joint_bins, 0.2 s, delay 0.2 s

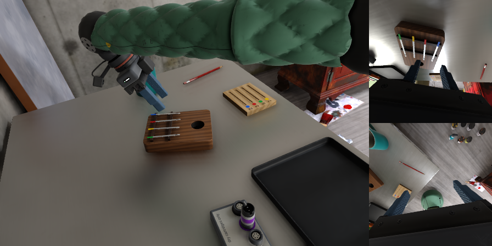R joints 109 33 -95 80 104 -97 48, 896 -165 1145, 0 0 -100, 0 -100 0, 110. L joints 97 21 -110 44 123 -108 33, 975 236 951, -49 -9 -87, 18 -98 0, 50. Torso joints 590. Camera 744 758 1314, 25 -74 -62, -97 -24 -11

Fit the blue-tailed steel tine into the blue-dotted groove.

128 128 128 128 128 128 128 255 125 128 129 128 127 130 128 37 128
